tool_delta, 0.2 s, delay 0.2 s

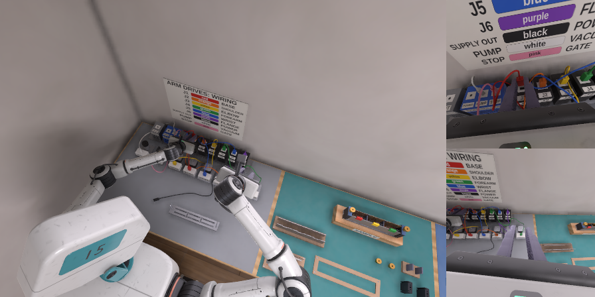R 113 838 388, 31 77 56, 87 0 -49, 27. L -133 1139 746, 28 60 75, 93 1 -36, 17. Base. Camera 1274, 2 86 51, 100 -3 0

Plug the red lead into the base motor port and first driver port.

R500500500 L491500507500500500483 B500500500
